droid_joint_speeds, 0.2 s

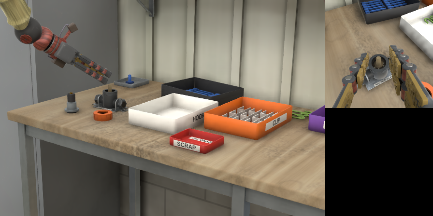R joints 0 -4 74 74 -110 33 -43, 702 -142 119, 65 -51 -56, -62 -79 1, 38. Torso joints 253. Camera -793 -1046 505, 87 40 -28, 42 -91 1

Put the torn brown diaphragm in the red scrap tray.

[0.04, 0.22, 0.02, -0.21, -0.08, -0.01, 0.05, 0.78, 0.000]
